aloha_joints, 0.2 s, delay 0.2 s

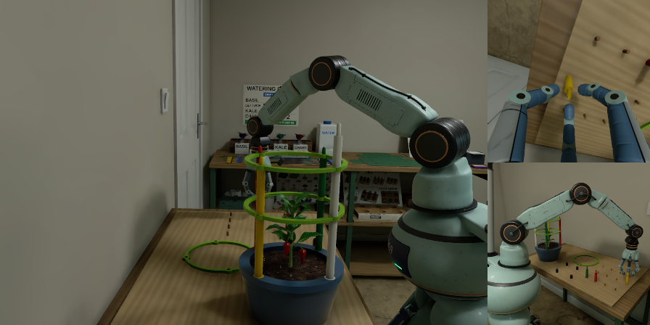R joints 42 50 73 7 51 -128, 435 -419 856, 0 0 -100, 16 99 0, 34, tips 0 -25 147, 22 13 147, -21 13 147. Torso joints 272. Base. Camera 458 1079 1257, 2 -98 -19, -100 -3 2
[0.741, 0.870, 1.277, 0.129, 0.894, -2.227, 0.24, 0.000, -0.025, 0.147, 0.022, 0.013, 0.147, -0.021, 0.013, 0.147, 0.272, 0.000, 0.000, 0.000]

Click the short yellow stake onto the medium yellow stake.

[0.736, 0.930, 1.272, 0.134, 0.837, -2.231, 0.17, 0.000, -0.020, 0.147, 0.017, 0.011, 0.147, -0.018, 0.010, 0.146, 0.272, 0.000, 0.000, 0.000]
